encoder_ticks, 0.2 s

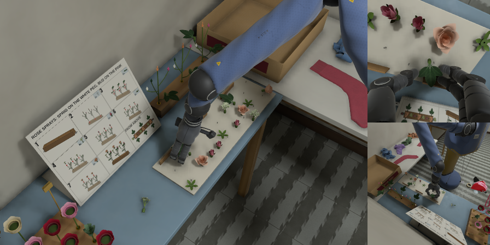R joints 14 113 -44 113 -51 0 58, 458 -802 38, 13 -13 -98, 68 74 -1, 47, tips 0 -35 176, 15 36 178, -15 33 178. Torso joints 623. Base. Camera 730 -60 1183, -22 -58 -78, -94 35 0
2211,3330,1553,3335,1470,2053,2705,47,0,-35,176,15,36,178,-15,33,178,623,0,0,2048

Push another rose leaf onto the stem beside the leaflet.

2212,3339,1539,3329,1495,2070,2622,45,0,-34,176,15,34,178,-15,33,177,623,0,0,2048
